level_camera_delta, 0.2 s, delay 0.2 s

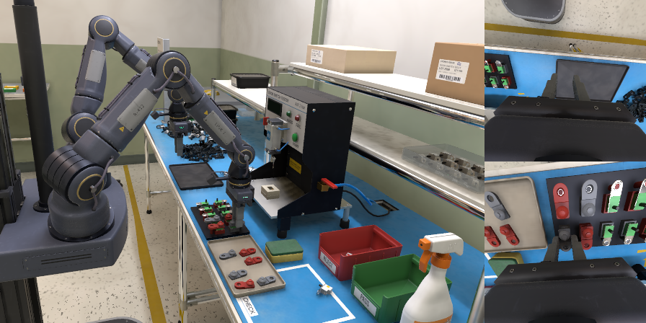R 11 581 1072, 0 100 0, -34 0 94, 23. L -219 469 1396, 0 100 0, -34 0 94, 30. Base. Camera 622, 2 34 94, 100 -5 0

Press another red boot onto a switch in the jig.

R500491499500500500513 L499500500 B500500500
